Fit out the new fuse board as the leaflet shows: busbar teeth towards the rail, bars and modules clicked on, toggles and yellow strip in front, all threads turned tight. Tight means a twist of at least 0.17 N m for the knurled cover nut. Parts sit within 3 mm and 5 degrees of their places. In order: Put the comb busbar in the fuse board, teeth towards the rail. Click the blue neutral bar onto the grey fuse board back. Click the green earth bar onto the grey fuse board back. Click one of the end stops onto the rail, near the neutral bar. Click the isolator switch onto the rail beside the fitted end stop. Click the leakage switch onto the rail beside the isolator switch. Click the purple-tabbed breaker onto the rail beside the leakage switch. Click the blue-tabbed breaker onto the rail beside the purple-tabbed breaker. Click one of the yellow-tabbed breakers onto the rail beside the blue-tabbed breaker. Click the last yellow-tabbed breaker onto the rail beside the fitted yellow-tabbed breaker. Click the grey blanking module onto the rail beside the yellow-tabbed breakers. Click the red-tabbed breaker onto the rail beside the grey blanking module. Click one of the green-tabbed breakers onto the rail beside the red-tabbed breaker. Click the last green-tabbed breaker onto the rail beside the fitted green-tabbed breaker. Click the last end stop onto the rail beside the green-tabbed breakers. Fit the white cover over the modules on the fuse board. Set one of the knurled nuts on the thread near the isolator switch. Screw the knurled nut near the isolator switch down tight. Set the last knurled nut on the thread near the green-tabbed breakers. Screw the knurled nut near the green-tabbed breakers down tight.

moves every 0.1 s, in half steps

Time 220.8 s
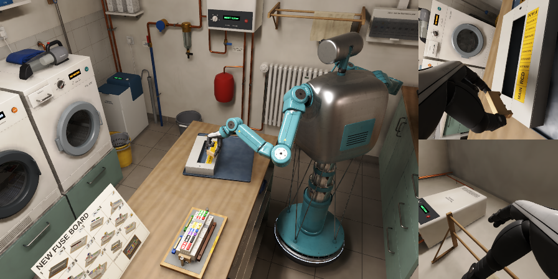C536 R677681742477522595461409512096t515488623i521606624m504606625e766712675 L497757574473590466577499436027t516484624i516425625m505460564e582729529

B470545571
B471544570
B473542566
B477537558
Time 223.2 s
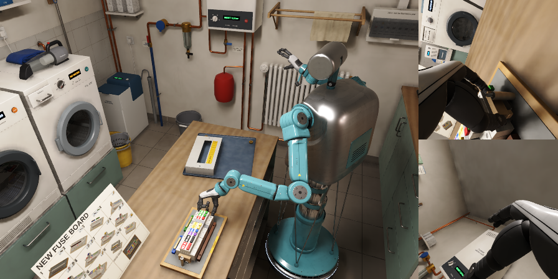C536 R610681707447522582460409499096t515488623i521606624m504606625e716712673 L493777491485591461593499463027t516484624i516425625m505460564e591735480

hold
hold
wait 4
L498500498
L496502498
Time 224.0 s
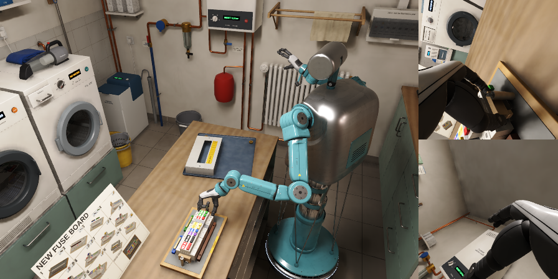C536 R610681707447522582460409499096t515488623i521606624m504606625e716712673 L493777491485591461593500462027t516484624i516425625m505460564e591735480

L498506498
L500510500
L500512500
L500514500
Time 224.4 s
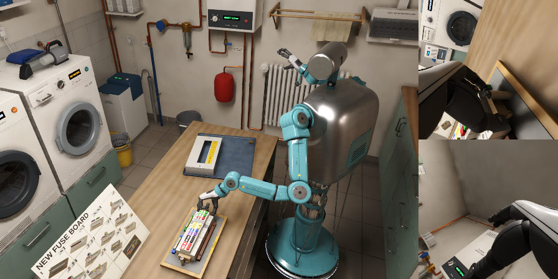C536 R610681707447522582460409499096t515488623i521606624m504606625e716712673 L493779491485591461593500463027t516484624i515425625m505460564e591735480

L500514500
L500514500
L500516498
L500516498
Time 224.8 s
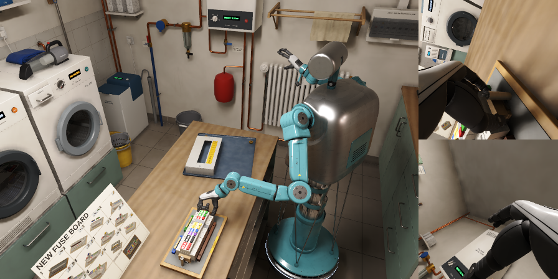C536 R610681707447522582460408499096t515488623i521606624m504606625e716712673 L493779491484591461593500462027t515484624i515425625m505460564e591736481

hold
hold
L500506498
L500498498
